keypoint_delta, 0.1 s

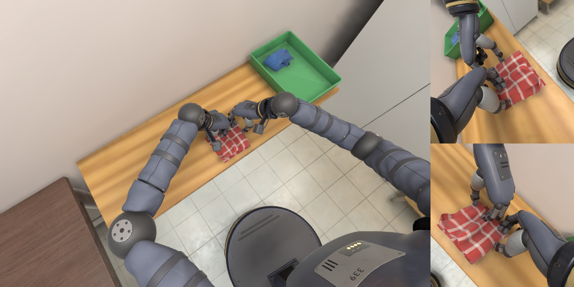R 81 733 334, -9 98 -16, -81 2 59, 28, tips 15 26 124, 24 69 125, 6 68 124, -10 40 66, -22 39 59. L -3 729 295, -14 98 -10, -81 -17 -56, 29, tips 15 -25 125, 23 -68 125, 6 -69 125, -10 -40 66, -21 -39 59. Base. Camera 751, -1 94 34, 100 1 0

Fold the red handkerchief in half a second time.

R500502500492500507511500493t501510498i499496499m500496499r500500497l501500497 L500500500500500500500500500t500501500i500500500m501500500r500500499l500500500 B500500500
